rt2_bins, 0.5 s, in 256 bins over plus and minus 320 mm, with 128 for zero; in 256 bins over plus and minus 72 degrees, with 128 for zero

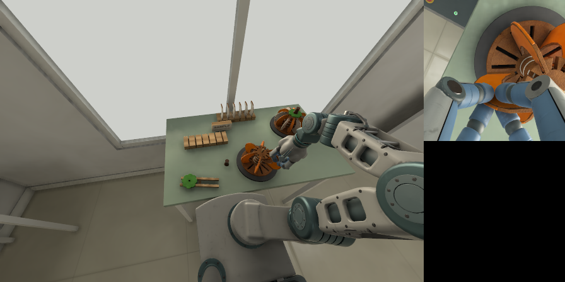R 272 -216 151, 9 6 -99, 96 -28 7, 10, tips 0 -14 158, 15 0 156, 0 15 157, -15 0 158. Base. Camera 13 149 725, 59 -11 -80, -18 -98 0

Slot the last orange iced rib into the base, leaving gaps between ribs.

0 129 129 120 128 128 128 255 128 128 128 128 128 128 128 128 128 128 128 128 128 128 128
